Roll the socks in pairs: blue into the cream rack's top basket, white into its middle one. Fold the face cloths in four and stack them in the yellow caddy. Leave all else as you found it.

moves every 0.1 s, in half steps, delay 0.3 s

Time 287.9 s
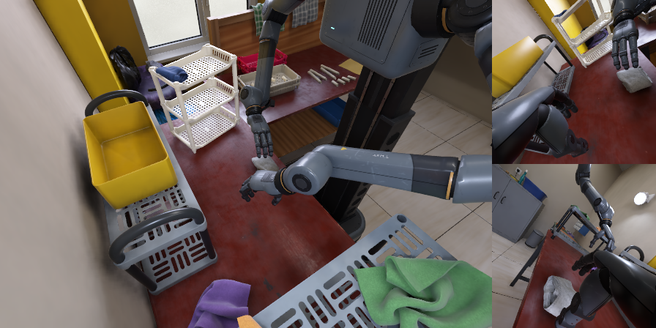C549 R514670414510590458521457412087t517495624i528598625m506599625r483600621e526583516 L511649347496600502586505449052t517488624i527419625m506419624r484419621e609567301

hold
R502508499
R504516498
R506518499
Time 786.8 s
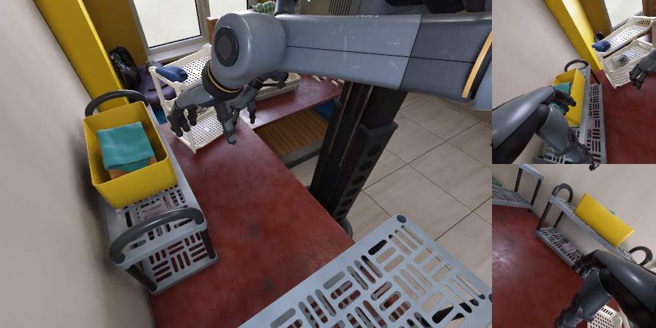C549 R494640418492599487424486437088t517494624i528599625m506599625r483599621e539566521 L481582344500600500588500452089t517506624i528401625m506401625r483401621e577519285

hold
hold
hold
hold
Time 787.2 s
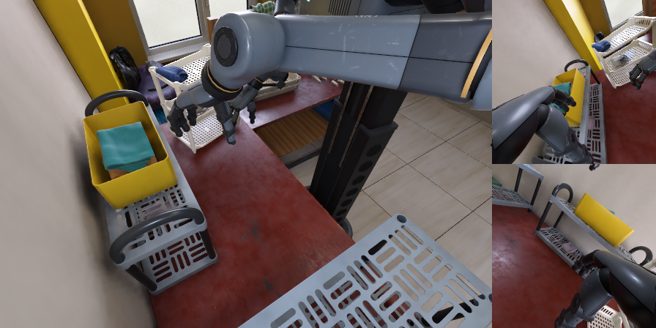C549 R494640418492599487424486437088t517494624i528599625m506599625r483599621e539566521 L481582344500600500588500452089t517506624i528401625m506401625r483401621e577519285

hold
hold
hold
hold
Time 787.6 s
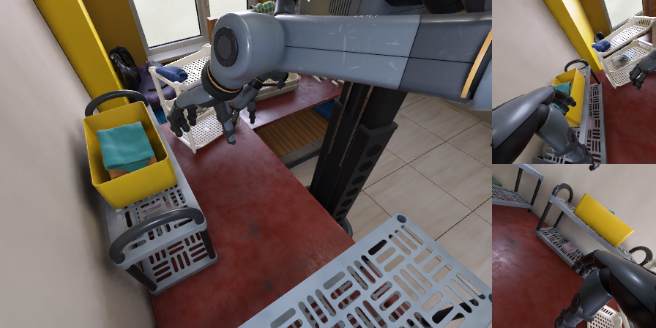C549 R494640418492599487424486437088t517494624i528599625m506599625r483599621e539566521 L481582344500600500588500452089t517506624i528401625m506401625r483401621e577519285

done
